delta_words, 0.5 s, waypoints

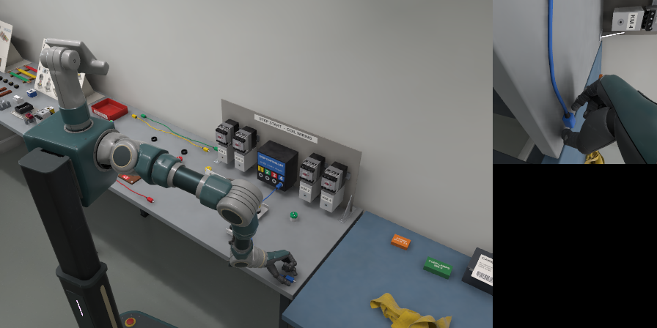R 130 1242 990, 61 69 -37, 53 -1 85, 19, tips 14 23 124, 15 71 126, 6 43 74, -10 40 66, -22 39 59. Base. Camera 1255, -1 61 80, 100 2 0

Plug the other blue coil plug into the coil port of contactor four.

R right 0 close 14t501508501i501488500m500501500r500500500l500500499 B500500500
